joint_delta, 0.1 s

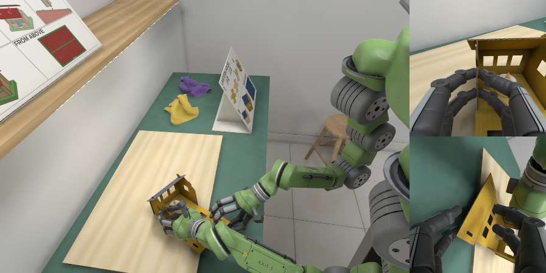R joints -34 -33 26 123 18 -75 35, 433 23 52, 69 40 -60, 60 14 79, 48, tips 18 -32 147, 18 32 147, -18 32 147, -18 -32 146. L joints -9 -21 41 89 40 -54 74, 609 37 70, 81 -44 -40, -50 -86 -6, 0, tips 18 5 146, 18 -7 146, -18 -6 145, -18 6 146. Torso joints 675. Base. Camera 329 525 816, 21 -76 -62, -97 -22 -5

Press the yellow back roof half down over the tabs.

R501500500500502500499501t500500500i500500500m500500500r500500500 L502497491503507519483500t500482490i500529482m500524486r500472483 B500500500
